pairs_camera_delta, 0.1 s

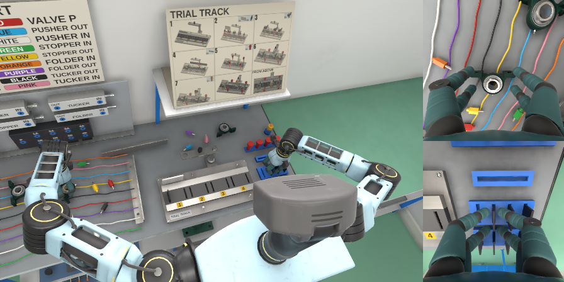R 256 112 1239, -14 53 84, 94 -19 28, 12, tips 19 -14 131, 19 14 131, -19 14 131, -19 -14 131. L -543 165 1050, -31 61 73, -63 -71 32, 64, tips 19 40 131, 19 -40 131, -19 -40 131, -19 40 131. Base. Camera 1107, 15 -52 -84

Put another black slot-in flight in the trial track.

R: position x=-1 y=+3 z=+5 rotation rx=+0.1 ry=-0.1 rz=+0.0 index index_x=+0 index_y=-1 index_z=+0 middle middle_x=+0 middle_y=+0 middle_z=+0 ring ring_x=+0 ring_y=+0 ring_z=+0 | L: position x=+0 y=+0 z=+0 grip=+1 thumb thumb_x=+0 thumb_y=+0 thumb_z=+0 index index_x=+0 index_y=+0 index_z=+0 middle middle_x=+0 middle_y=+0 middle_z=+0 ring ring_x=+0 ring_y=+1 ring_z=+0 | base forward=+0 left=+0 turn_left=+0.0
